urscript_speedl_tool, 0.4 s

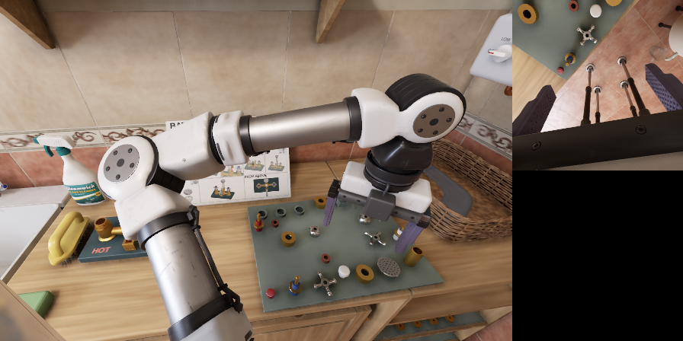R 187 324 250, 0 100 0, 89 0 -46, 110. Base. Head 27 37. Camera 1472, 0 61 80, 100 0 0

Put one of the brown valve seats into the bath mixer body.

speedl(in_tool([0.029, -0.015, -0.007, 0.00, 0.00, -0.08]), a=5)
rq_move(93)
set_base([0.000, 0.000, 0.000])
set_head([0.00, 0.00])
